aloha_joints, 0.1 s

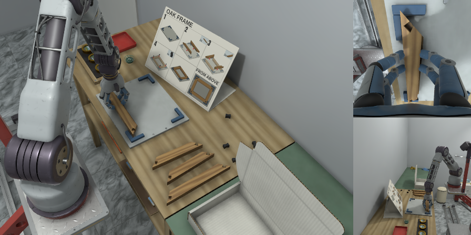R joints -48 46 113 0 21 47, 557 376 864, 0 0 -100, 100 3 0, 28, tips 18 -21 146, 18 22 146, -18 22 146, -18 -22 146. Torso joints 511. Base. Camera 276 -562 1884, 34 55 -76, 85 -52 1
[-0.846, 0.809, 1.978, 0.001, 0.359, 0.817, 0.22, 0.018, -0.021, 0.146, 0.018, 0.022, 0.146, -0.018, 0.022, 0.146, -0.018, -0.022, 0.146, 0.511, 0.000, 0.000, 0.000]

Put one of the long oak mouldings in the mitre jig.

[-0.842, 0.809, 1.984, -0.005, 0.355, 0.819, 0.10, 0.018, -0.004, 0.139, 0.018, -0.004, 0.135, -0.018, -0.004, 0.135, -0.018, 0.004, 0.136, 0.511, 0.000, 0.000, 0.000]
